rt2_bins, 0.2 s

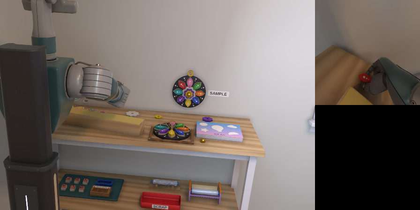R 493 208 21, -18 0 -98, 5 100 -1, 12, tips 15 28 124, 15 65 125, 6 44 66, -9 40 59, -21 40 53. Base. Camera -943 -445 639, 94 7 -34, 9 -99 5

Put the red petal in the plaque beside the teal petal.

0 128 124 144 129 124 144 255 129 129 128 128 128 128 128 129 127 127 129 128 128 129 127 128 128 128
